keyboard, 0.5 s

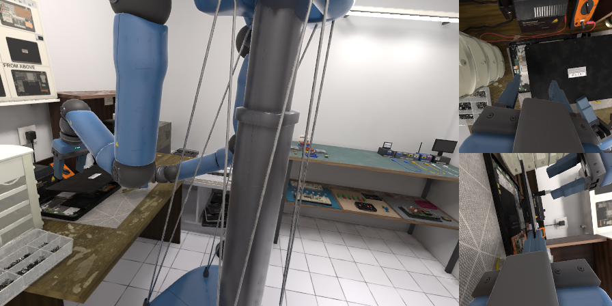R -418 408 854, -97 6 -25, -7 -100 1, 4. L -518 345 738, -27 96 12, 42 0 91, 60. Base. Camera 491, 3 29 96, 100 -10 0

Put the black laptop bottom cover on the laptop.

R> a7 f14 s34 l2 x4
